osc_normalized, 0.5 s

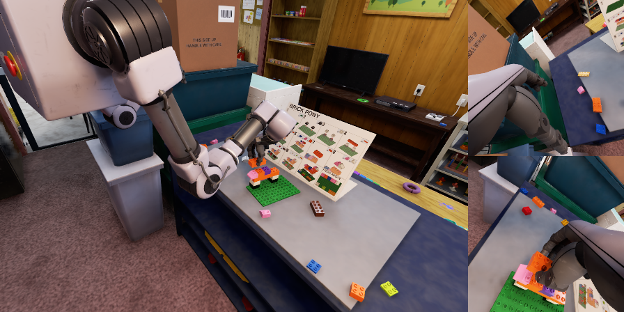R 486 -198 148, 0 -1 -100, 40 92 -1, 25, tips 14 26 124, 22 66 125, 5 66 125, -12 43 56, -28 40 50. L 470 275 352, 0 0 -100, -100 0 0, 96, tips 15 12 123, 26 -105 124, 5 -106 125, -16 -106 122, -40 -102 103. Base. Camera -163 -605 642, 66 52 -53, 65 -76 5

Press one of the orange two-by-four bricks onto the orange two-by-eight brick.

[0.469, -0.237, -0.160, 0.001, 0.001, 0.062, 0.78, 0.000, 0.000, 0.000, 0.000, 0.000, 0.000, 0.000, 0.000, 0.000, 0.000, 0.000, 0.000, 0.000, 0.000, 0.000, 0.000, 0.000, 0.000, 0.000, 0.000, 0.000, -1.00, 0.000, 0.000, 0.000, 0.000, 0.000, 0.000, 0.000, 0.000, 0.000, 0.000, 0.000, 0.000, 0.000, 0.000, 0.000, 0.000, 0.000, 0.000]
